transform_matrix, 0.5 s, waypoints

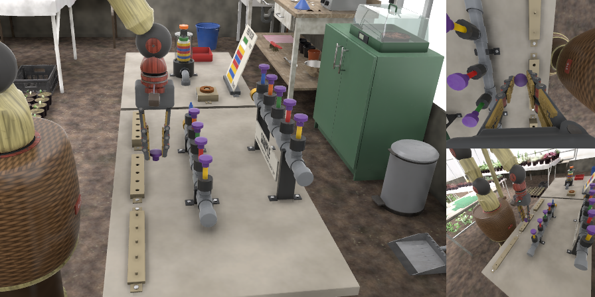R 408 14 126, -1 -1 -100, -99 -11 1, 30. Camera 505 -1079 697, 6 89 -46, 100 -5 4
matrix: 0.106 -0.994 -0.009 0.408 -0.994 -0.105 -0.012 0.014 0.011 0.010 -1.000 0.126; gripper: 0.030

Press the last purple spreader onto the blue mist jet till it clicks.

matrix: 0.107 -0.994 -0.010 0.460 -0.994 -0.107 0.002 0.180 -0.003 0.010 -1.000 0.198; gripper: 0.021
